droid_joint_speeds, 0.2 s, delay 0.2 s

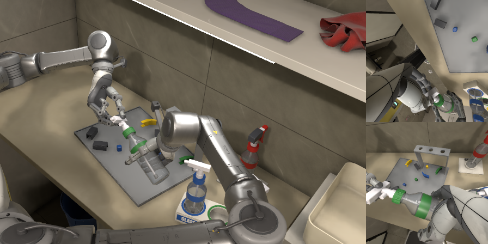R joints 80 50 -74 102 -79 62 -103, 495 15 194, -59 47 -65, 77 10 -63, 60, tips 12 13 134, 25 90 136, 7 89 136, -11 90 131. L joints 48 57 -33 96 -60 95 -17, 513 142 254, 2 -96 -29, 64 -21 74, 10, tips 16 -35 134, 26 -61 135, 7 -61 136, -11 -47 60. Torso joints 714. Base. Camera 29 -606 976, 55 55 -63, 75 -65 10

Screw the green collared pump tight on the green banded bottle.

[0.00, 0.00, 0.00, 0.00, 0.00, 0.00, 0.00, 0.42, 0.000, 0.000, 0.000, 0.000, 0.000, 0.000, 0.000, 0.000, 0.000, 0.000, 0.000, 0.000, -0.11, -0.12, -0.23, -0.27, 0.91, -0.08, 1.28, 1.00, 0.000, 0.001, -0.005, 0.000, 0.000, 0.000, 0.000, 0.000, 0.000, 0.000, 0.000, 0.000, 0.000, 0.000, 0.000, 0.00]
